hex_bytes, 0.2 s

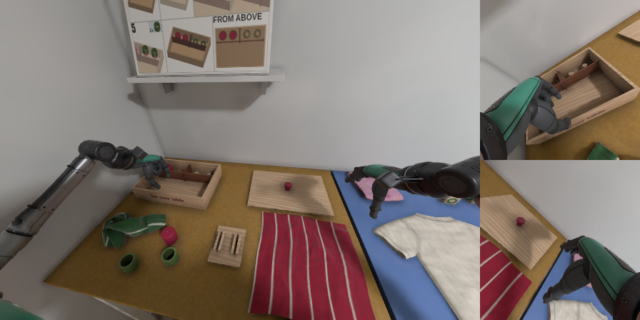R 331 363 313, -3 99 11, -2 -11 99, 96, tips 15 -12 123, 21 106 124, 4 106 125, -13 107 122, -28 104 102. L -301 392 436, 16 99 -3, -21 0 -98, 29, tips 15 -17 125, 15 -77 126, 6 -44 74, -10 -40 66, -21 -39 60. Base. Head 14 26. Camera 491, -2 58 81, 100 4 0

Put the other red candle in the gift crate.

8008008008008008000008008008008008008008008008008008008008008008008EE95482D79580CA9AB33800800800800800800800800800800800800800800800800800800800800
